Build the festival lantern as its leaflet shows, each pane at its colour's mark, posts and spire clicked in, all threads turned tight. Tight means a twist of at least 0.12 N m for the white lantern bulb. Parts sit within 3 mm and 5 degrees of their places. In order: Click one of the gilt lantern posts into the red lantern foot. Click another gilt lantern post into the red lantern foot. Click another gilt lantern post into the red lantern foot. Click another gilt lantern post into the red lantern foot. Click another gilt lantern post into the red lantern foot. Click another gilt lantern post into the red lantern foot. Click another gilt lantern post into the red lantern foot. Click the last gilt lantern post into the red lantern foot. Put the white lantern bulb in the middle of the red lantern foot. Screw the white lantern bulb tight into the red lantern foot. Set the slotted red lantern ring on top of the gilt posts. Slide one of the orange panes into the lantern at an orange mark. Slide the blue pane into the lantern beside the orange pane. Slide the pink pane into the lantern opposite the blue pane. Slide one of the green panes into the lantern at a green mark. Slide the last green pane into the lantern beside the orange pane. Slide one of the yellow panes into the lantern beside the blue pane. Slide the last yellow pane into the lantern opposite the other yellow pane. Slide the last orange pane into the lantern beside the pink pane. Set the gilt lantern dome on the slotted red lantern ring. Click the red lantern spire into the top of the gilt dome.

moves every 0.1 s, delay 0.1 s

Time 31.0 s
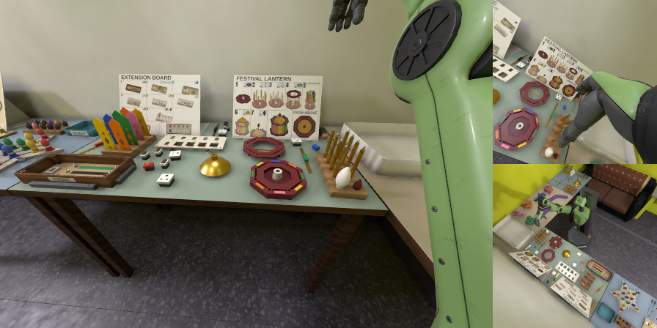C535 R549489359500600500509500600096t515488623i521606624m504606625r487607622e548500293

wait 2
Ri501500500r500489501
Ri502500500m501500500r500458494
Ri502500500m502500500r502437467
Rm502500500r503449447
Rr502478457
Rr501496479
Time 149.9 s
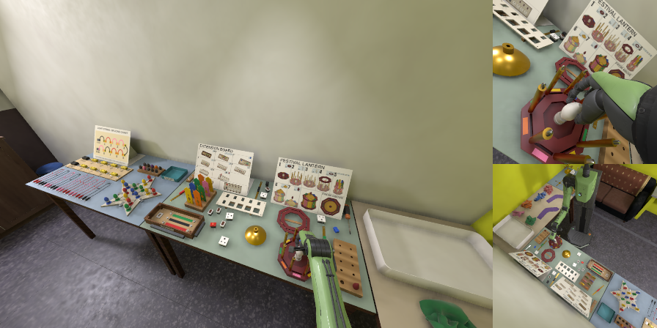C535 R562684348500600500521500598004t498533624i530560625m507545569r490542562e553640251

Rt515511498i492486495
Rt515512497i492486494
R500501499t516514496
Rt516516495i493485493
Rt515517494i493484493
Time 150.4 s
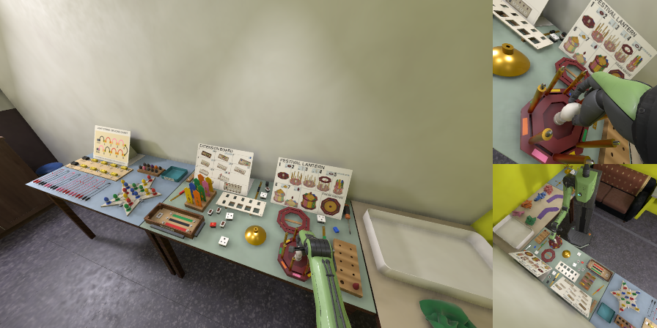C535 R562684348500600500521500598011t503528624i525564626m507545569r490542562e553640251

Rt514518494
Ri498481494
Rt503500499i498500500
Rt500497499i499503500
Rt500496500i500504500
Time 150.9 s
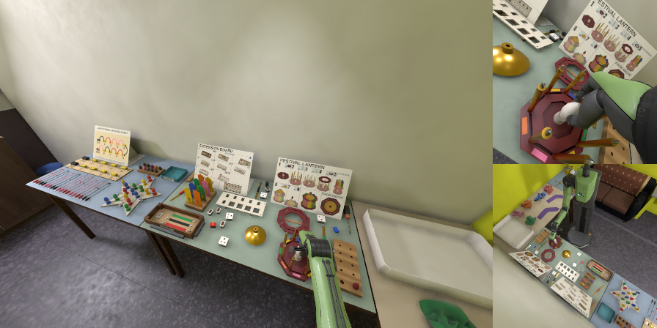C535 R562685348500600500521500598016t514525624i515568626m507545569r490542562e553640251

Rt495497500i504502500
Rt489501500i511498500
Rt484506500i515494500
Rt485509500i514491500
Rt493510500i506491499
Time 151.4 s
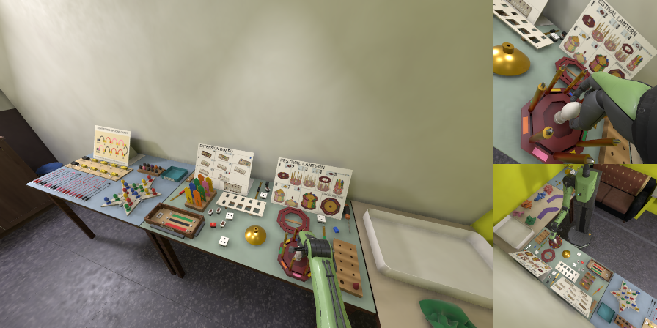C535 R562685348500600499521501598018t503524624i525569626m507545569r490542562e553640251

Rt505513499i497487497
Rt513516498i491483495
Rt516511499
Ri492486495
Rt515511499i492486495
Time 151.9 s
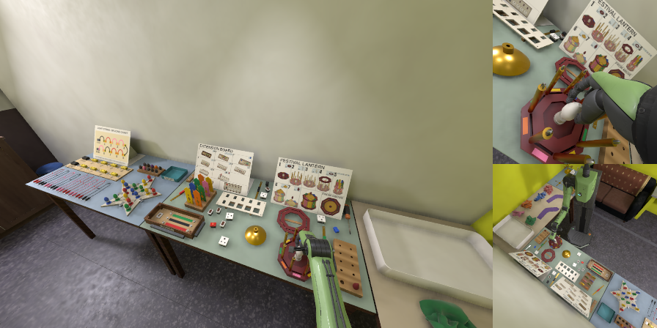C535 R562684348500600500521500598005t499533624i531561626m507545569r490542562e553640251

Rt515512497i491486494
Rt515513496
Rt515515495i492485493
R500501499t515516494
Rt514518494i494483494
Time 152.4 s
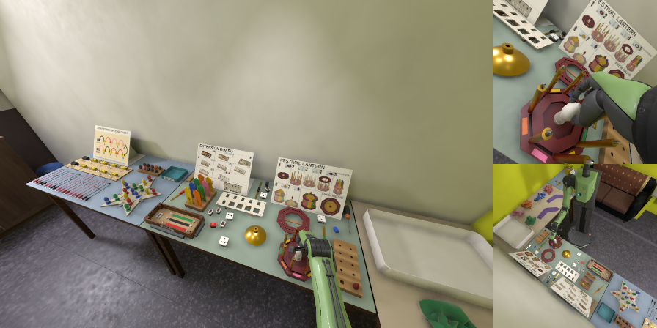C535 R562684348500600500521500598012t505528624i524565626m507545569r490542562e553640251

hold
Rt504500500i495500500
Rt501498499i498502499
Rt500495499i499504499
Rt498497499i502502499
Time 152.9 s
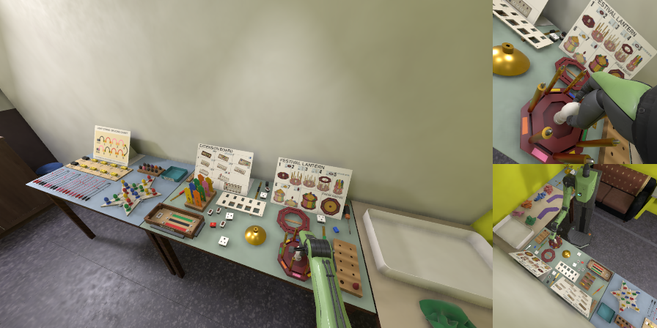C535 R562685348500600500521500598018t514524624i515569626m507545569r490542562e553640251

Rt492499500i509500500
Rt485504500i514496500
Rt484508500i515492500
Rt490509500i510491500
Rt501512500i501489499
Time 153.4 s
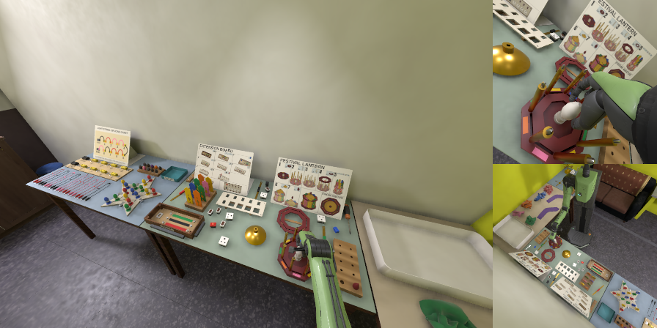C535 R562685348500600499521501598016t500525624i529568625m507545569r490542562e553640251

Rt510515499i493485496
Rt514517498i490482495
Rt515510499i492486495
R500501500t515510499i492487495
Rt515511498i491486494
